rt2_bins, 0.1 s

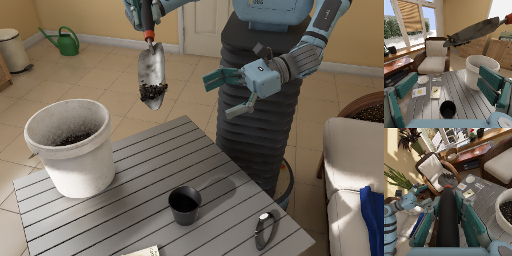R 488 -275 535, 75 40 -53, 17 -89 -43, 30. L 610 -77 415, 56 -79 -25, -82 -57 1, 120. Camera 1184 36 806, -74 -22 -63, -27 96 -1

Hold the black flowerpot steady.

0 127 138 129 129 123 135 252 128 128 128 128 128 128 0
